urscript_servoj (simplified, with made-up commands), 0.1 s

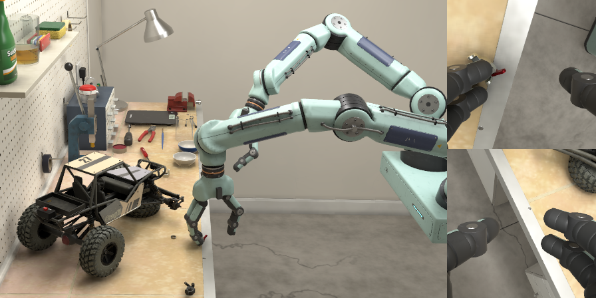R joints 21 48 42 97 131 -32 -99, 733 -52 138, 43 45 -79, 86 -48 19, 45, tips 0 -35 177, 15 32 178, -15 33 178. L joints -4 71 -9 38 -37 89 -1, 783 208 28, -5 -1 -100, -94 -35 5, 73, tips 0 51 176, 15 -39 177, -15 -49 178. Torso joints 574. Camera 875 1724 860, -7 -93 -36, -100 5 4
right: servoj([0.3654, 0.8312, 0.7397, 1.6848, 2.2792, -0.5507, -1.7298])
right: rq_move(180)
right: set_thumb([0.000, -0.035, 0.177])
right: set_index([0.015, 0.032, 0.178])
right: set_middle([-0.015, 0.033, 0.178])
left: servoj([-0.0785, 1.2349, -0.1613, 0.6714, -0.6498, 1.5569, -0.0155])
left: rq_move(133)
left: set_thumb([0.000, 0.051, 0.176])
left: set_index([0.015, -0.039, 0.177])
left: set_middle([-0.015, -0.049, 0.178])
set_torso([0.574])

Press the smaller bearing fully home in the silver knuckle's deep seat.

right: servoj([0.3655, 0.8339, 0.7405, 1.6807, 2.2813, -0.5537, -1.7316])
right: rq_move(179)
right: set_index([0.015, 0.033, 0.178])
left: servoj([-0.0701, 1.2790, -0.1696, 0.6074, -0.6645, 1.6331, -0.0589])
left: rq_move(135)
left: set_thumb([0.000, 0.051, 0.177])
left: set_index([0.015, -0.038, 0.178])
